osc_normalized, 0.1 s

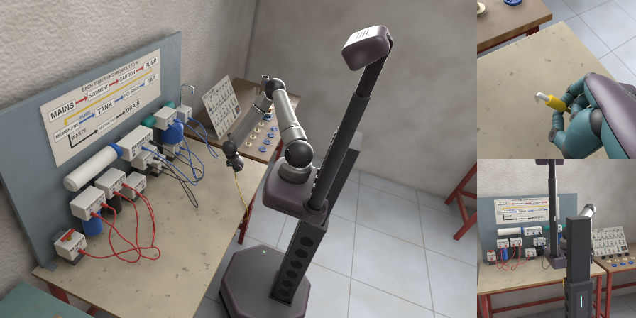R 400 -210 65, 45 -18 -87, -78 -55 -29, 0, tips 17 43 105, 19 51 107, 7 46 61, -10 44 54, -22 43 49. Base. Camera 44 1063 1161, 19 -76 -62, -93 -35 14

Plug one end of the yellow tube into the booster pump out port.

[-0.002, -0.098, -0.055, -0.026, 0.050, -0.015, 1.00, 0.000, 0.000, 0.000, 0.000, -0.006, -0.005, 0.000, 0.000, 0.000, 0.000, 0.000, 0.000, 0.000, 0.000, 0.000, 0.000, 0.000, 0.000]
